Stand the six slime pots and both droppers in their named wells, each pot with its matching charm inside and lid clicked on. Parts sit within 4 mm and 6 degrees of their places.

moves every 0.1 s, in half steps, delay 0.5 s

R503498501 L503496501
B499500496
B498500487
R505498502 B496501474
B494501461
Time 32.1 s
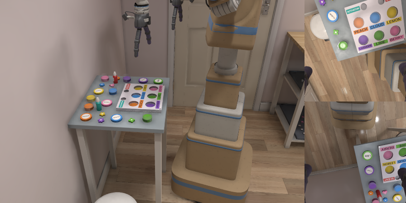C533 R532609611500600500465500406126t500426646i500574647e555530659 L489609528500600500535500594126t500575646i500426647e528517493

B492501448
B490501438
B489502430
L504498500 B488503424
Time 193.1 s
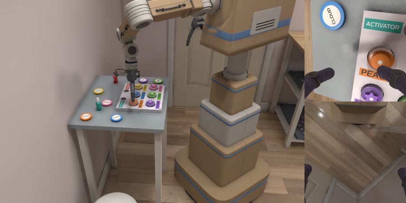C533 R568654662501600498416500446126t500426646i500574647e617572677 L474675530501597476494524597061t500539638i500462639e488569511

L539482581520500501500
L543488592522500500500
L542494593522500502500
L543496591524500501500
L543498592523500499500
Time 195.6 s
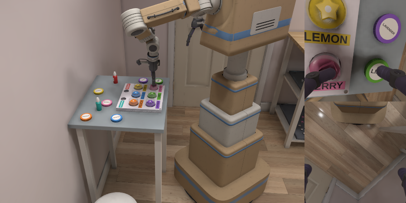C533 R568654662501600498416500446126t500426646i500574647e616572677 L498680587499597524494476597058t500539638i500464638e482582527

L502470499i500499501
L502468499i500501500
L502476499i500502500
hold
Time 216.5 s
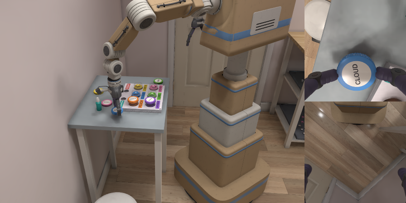C533 R568654662501600498416500446126t500426646i500574647e617572677 L457682518499600500470500595049t500534635i500470634e490568508

L551506600500490500500
L541514581499492498500
L528518553
L517512527502498499500
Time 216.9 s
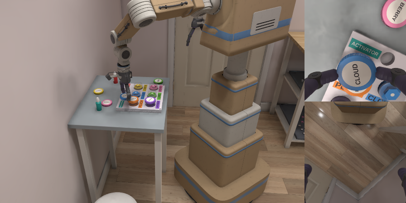C533 R568654662501600498416500446126t500426646i500574647e616572677 L466676538499600499463500593049t500535635i500470634e491566507

hold
hold
hold
hold
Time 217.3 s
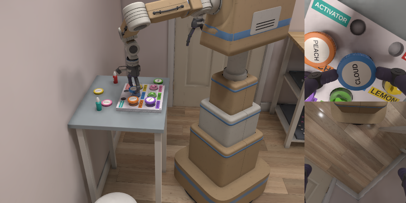C533 R568654662501600498416500446126t500426646i500574647e616572677 L475679556500600500457500590049t500535635i500470634e486573515

L504500499
L503504497
L503506497
L503504497
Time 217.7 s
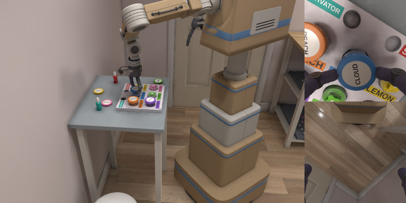C533 R568654662501600498416500446126t500426646i500574647e616572677 L476680559500600500457500590049t500535635i500470634e484575518

L502504499
L502504499
L502504499
L502504499
hold
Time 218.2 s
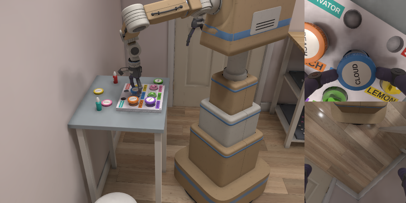C533 R568654662501600498416500446126t500426646i500574647e616572677 L476681558500600500457500590049t500535635i500470634e484575518

hold
hold
L504496499t500493498i500510497
L502492499t500500499i500501500
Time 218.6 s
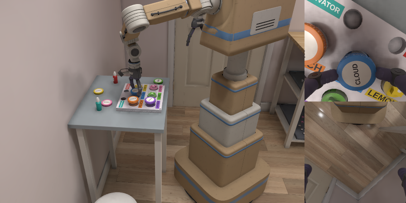C533 R568654662501600498416500446126t500426646i500574647e616572677 L476683558500600500457500590049t500535635i500470634e484576518

Lt500502503i500498503
Lt500503506i500497507
Lt500504506i500497507
L503494501t500504505
L503476501t500502502i500497502
L494460502499502503500t500501500i500496500
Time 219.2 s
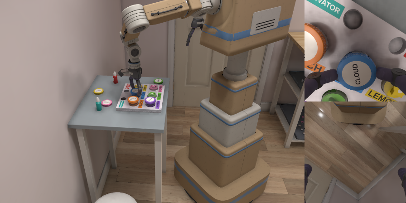C533 R568654662501600498416500446126t500426646i500574647e616572677 L476683558500600500457500590051t500536635i500468634e484576519

L462458513497508508500
L429466526494514513500i500497500
L406478535496516517500
L400488536494518517500i500499500
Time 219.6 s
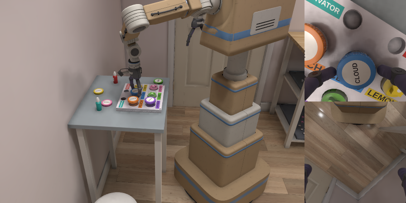C533 R568654662501600498416500446126t500426646i500574647e616572677 L476682558500600500457500590060t500541642i500465642e484575518

L400494536494518517500e481516555
L403496537495518519500
L402500535496516521500
L402510535495516519500
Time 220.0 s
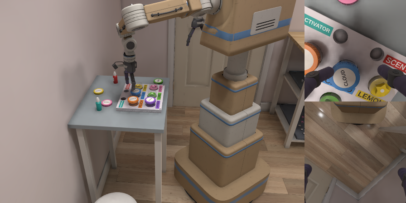C533 R568654662501600498416500446126t500426646i500574647e616572677 L465675562494600498463499593064t500541642i500461642e484575519

L406526533495518519500
L417540529497518519500
L441546519496514517500
L470544510497510514500
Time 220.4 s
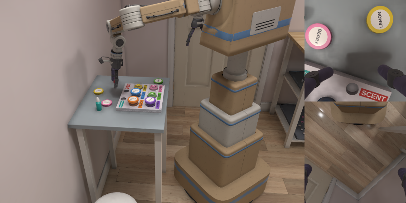C533 R568654662501600498416500446126t500426646i500574647e616572677 L444674569482598496475499597065t500541642i500460642e480578530

L493526503499506509500
L501508497
hold
L504498499
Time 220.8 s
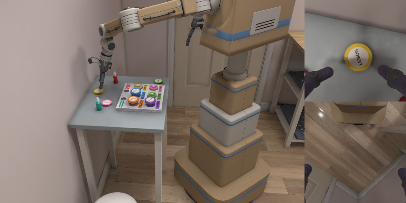C533 R568654662501600498416500446126t500426646i500574647e617572677 L425681575471596496486500599065t500541642i500460642e478584543

L504500499t500498497i500502497
L504512499t500496499i500506499
L503522497501502502500t500499499i500501498
L503522497t500497500i500505499
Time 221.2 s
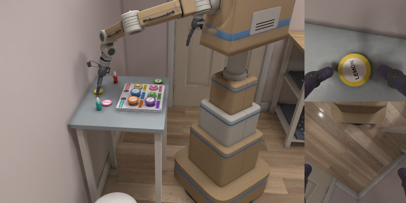C533 R568654662501600498416500446126t500426646i500574647e617572677 L422686576466594496490500599065t500541642i500460642e479588548

L503516497t500491499i500513497
Lt500500499i500500499
Lt500503499i500494500
Li500493500
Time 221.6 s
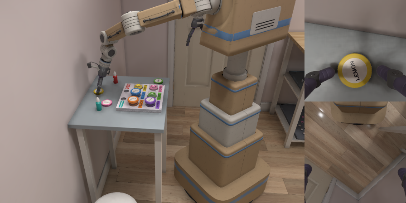C533 R568654662501600498416500446126t500426646i500574647e617572677 L422688576466594496490500599059t500538640i500463640e479589548

Lt500502499
Lt500499497i500503492
L504502499t500490494i500505497
L504504499501500502500t500493499i500509499
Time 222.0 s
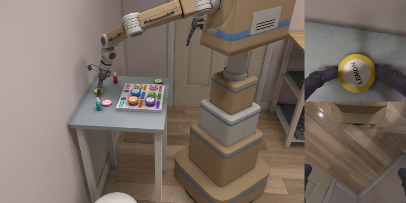C533 R569654662501600498416500446126t500426646i500574647e617572677 L422691576465594497491499600054t500537639i500467639e480591549

L502502499t500489497i500515497
L501504497t500488497i500523493
Lt500487496
Lt500487495i500520492
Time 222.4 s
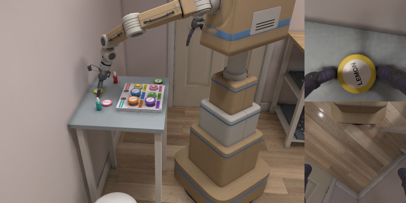C533 R568654662501600498416500446126t500426646i500574647e616572677 L422692576466594497491500600053t500535635i500466634e480592550

Lt500486496i500519493
hold
Lt500486497i500518494
hold
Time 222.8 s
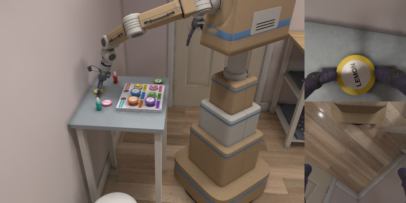C533 R569654662501600498416500446126t500426646i500574647e616572677 L422692576465593498491499600049t500534634i500469634e480592550

L506500498
L504492499
L504482499
L504466499
L511452500501496502500
L535438501501492502500
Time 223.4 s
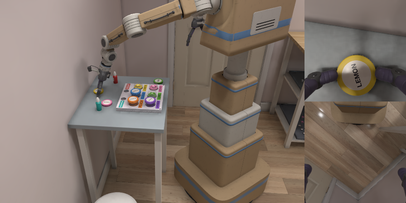C533 R568654662501600498416500446126t500426646i500574647e616572677 L421692576465594498491499600049t500534634i500469633e480592550

L563432501500490500500
L584444501499488498500
L598464502499486498500
L607480503499486498500
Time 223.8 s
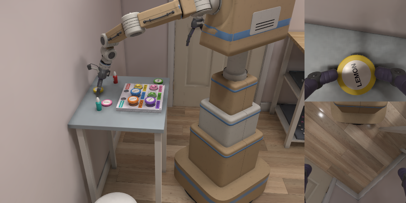C533 R568654662501600498416500446126t500426646i500574647e616572677 L422688576465593497490499600049t500534635i500469634e480590548

L610490501497488499500
L611496503499488498500
L609500504499486498500
L611504503499486496500e497514542
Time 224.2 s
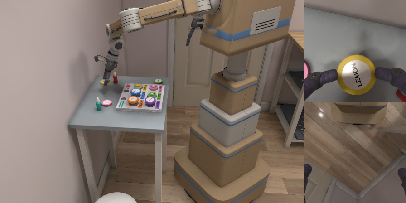C533 R568654662501600498416500446126t500426646i500574647e617572677 L435677576465593495483499599049t500534635i500469634e479583539

L607510503497486497500e493506559
L585516503497488499500e493504559
L558518500497492499500e498506548
L532512500499496498500
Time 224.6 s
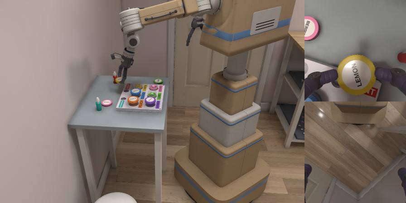C533 R568654662501600498416500446126t500426646i500574647e616572677 L456675577465593492474498597049t500534635i500469634e479582537

hold
L506498498
hold
hold
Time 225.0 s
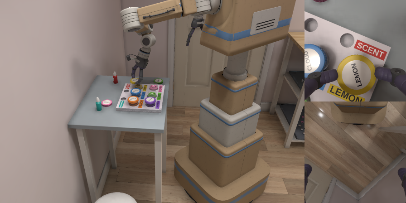C533 R568654662501600498416500446126t500426646i500574647e616572677 L475678578467594489466499594049t500534635i500469634e478584546

L504500499
L504504499
L504506499e499496509
L504504499e498492512
L503504501
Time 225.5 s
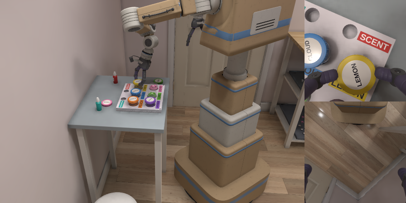C533 R568654662501600498416500446126t500426646i500574647e616572677 L478680578468594488465500594049t500534635i500469634e478585549

L502506499
L502508499
L502508499
L502496499
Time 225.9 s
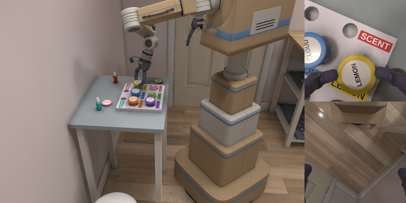C533 R568654662501600498416500446126t500426646i500574647e616572677 L478681578468594488465500594049t500534635i500469634e478585549

hold
Lt500488498i500521493
L504498499
hold
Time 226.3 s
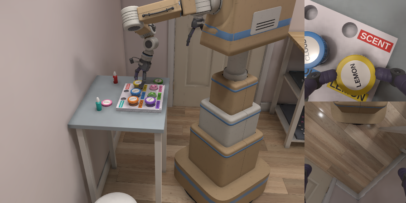C533 R568654662501600498416500446126t500426646i500574647e616572677 L478682578467594488465499594049t500533634i500468634e478585550

hold
L504498499
L503496501499500498500
hold
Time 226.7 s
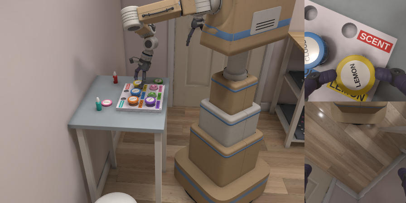C533 R568654662501600498416500446126t500426646i500574647e616572677 L477682578468594488465500594049t500533634i500468634e478584550

L503500501
L502506499
L504508499
L504508499
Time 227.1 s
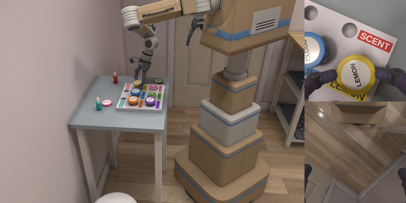C533 R568654662501600498416500446126t500426646i500574647e616572677 L478681578467594488465500594049t500534634i500469634e478584550

hold
L502496499
hold
hold
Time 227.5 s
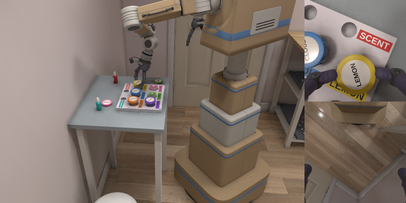C533 R568654662501600498416500446126t500426646i500574647e616572677 L478682578468594488465500594049t500534634i500468634e478584550

hold
hold
hold
L502498499
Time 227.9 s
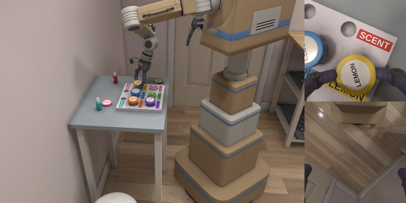C533 R568654662501600498416500446126t500426646i500574647e616572677 L478682578468594489465500594049t500533634i500468634e478585550

L500494500498498501500
hold
L500500500
L502504499
L504506499
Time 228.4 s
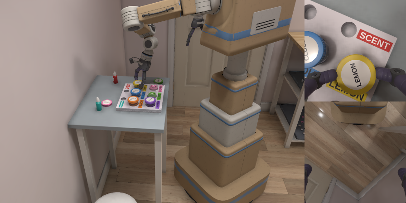C533 R568654662501600498416500446126t500426646i500574647e616572677 L478682578468594488465500594049t500534634i500468634e478584550

L504504499
hold
hold
L502496499t500492498i500512496
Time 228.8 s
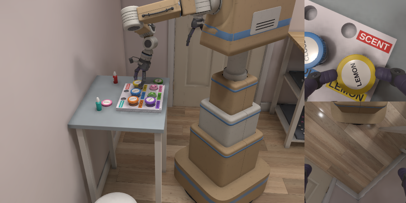C533 R568654662501600498416500446126t500426646i500574647e616572677 L477682578468594487464501593049t500534635i500469634e478585551

L503494497t500499500i500502500
Lt500502503i500499503
Lt500503504i500497506
L502496499t500504506i500496507
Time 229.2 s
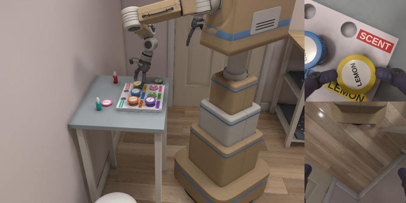C533 R568654662501600498416500446126t500426646i500574647e616572677 L477683578468594487464501593049t500534635i500469634e478585551

L502494499
L502478499i500498502e498484505
L497460497499500498500t500501500i500498501e494470496
L473456476501502493500t500500499i500497500e494458448
L447466452504502488500t500501499
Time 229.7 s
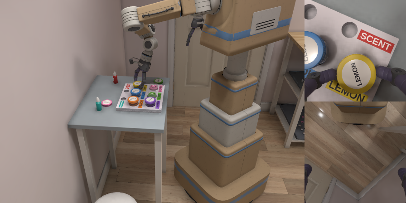C533 R568654662501600498416500446126t500426646i500574647e616572677 L477683578468594487464500593054t500537638i500466637e478585551

L430478438504504483500
L424488438506504483500i500499500
L422492439507506484500
L424496438507506484500
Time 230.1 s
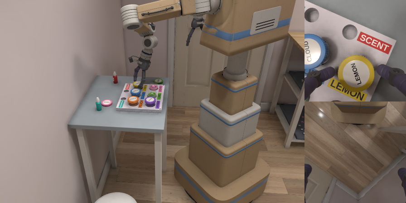C533 R568654662501600498416500446126t500426646i500574647e616572677 L476678578469594488465501594061t500540642i500462642e477580547

L425502437507506484500
L425510437507504484500
L431524441505504485500
L438538447505504485500
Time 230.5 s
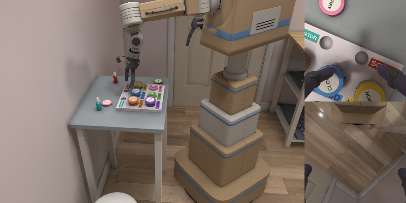C533 R568654662501600498416500446126t500426646i500574647e616572677 L464675567479597491466502594064t500541641i500460642e480575530

L457544463504504488500
L479540480503504492500
L494522491
hold
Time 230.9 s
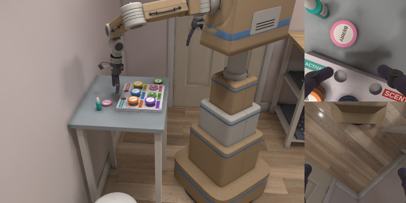C533 R568654662501600498416500446126t500426646i500574647e617572677 L448676554491599496470501595064t500541641i500460642e482574523

hold
L504496500
L504500500t500498497i500502497
L504512500t500496500i500506499
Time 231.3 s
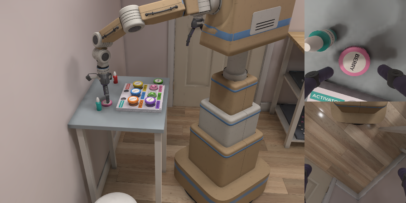C533 R568654662501600498416500446126t500426646i500574647e617572677 L438685546500600499473501596064t500541641i500460642e480580532

L504524500t500499499i500501498
L504524500t500497500i500505499
L504516499t500491498i500513497
Lt500500499i500500499
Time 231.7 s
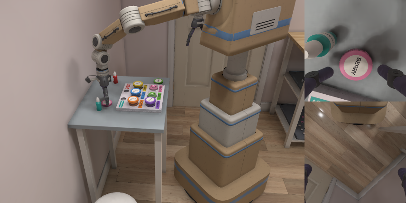C533 R568654662501600498416500446126t500426646i500574647e617572677 L438686546500600499473501596064t500541641i500460642e480581532

L505502496t500503499i500494500
Lt500503499i500492500
Lt500502499i500495500
Lt500499498i500504492
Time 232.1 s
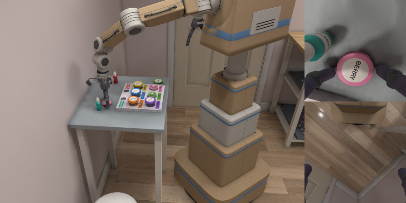C533 R568654662501600498416500446126t500426646i500574647e617572677 L438690546500600499473501596057t500538640i500464639e480583535

L504502499t500489494i500506497
L504504499t500492499i500509499
L504504500t500489497i500515497
L504504499t500488496i500523492
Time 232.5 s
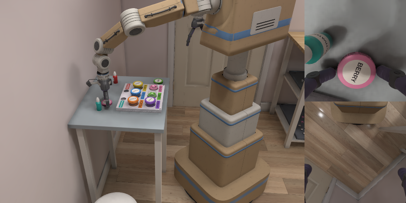C533 R568654662501600498416500446126t500426646i500574647e616572677 L438691546500600500473500596059t500538638i500464639e480584535

Lt500488496
Lt500487496i500520492
Li500519493
hold
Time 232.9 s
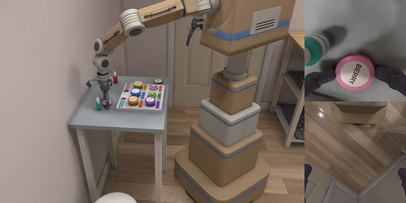C533 R568654662501600498416500446126t500426646i500574647e616572677 L438692546500600500473500596051t500533634i500466635e480585536

hold
L506492498
L504482499
L504466500
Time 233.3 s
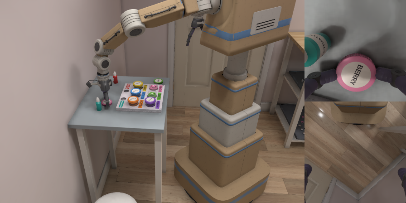C533 R568654662501600498416500446126t500426646i500574647e616572677 L438693546500600500473500596049t500534633i500469634e480585536

L510452504
L536440516
L561434528
L579444535
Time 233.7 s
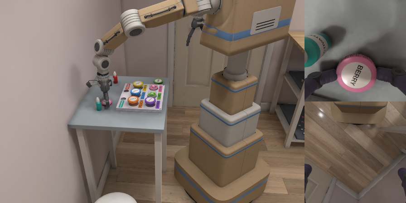C533 R568654662501600498416500446126t500426646i500574647e616572677 L438692546500600500473500596048t500534633i500469634e480585536

L592460541
L597478543
L600486546
L601492548
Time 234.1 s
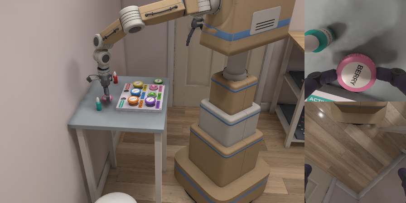C533 R568654662501600498416500446126t500426646i500574647e617572677 L441684548500600499473501596048t500534634i500469634e480579530

L601496548
L600500546
L601502543
L602504545e482514552
